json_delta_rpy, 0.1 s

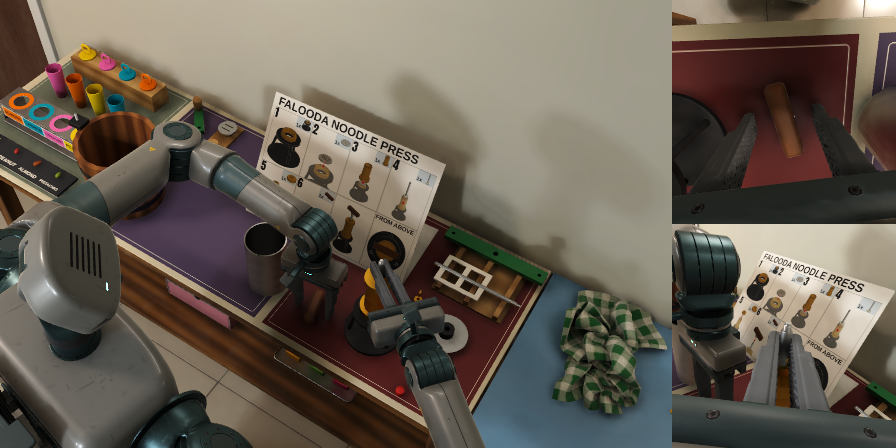R 591 -107 1009, 49 85 -17, 87 -50 0, 11. L 536 16 803, 0 0 -100, -30 96 0, 62. Base. Camera -99 -612 2198, 46 42 -78, 69 -72 2

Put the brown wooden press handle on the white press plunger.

{"right": {"grip": 0.00}, "left": {"position": {"x": -0.1, "y": 0.3, "z": -0.4}, "grip": 0.19}}
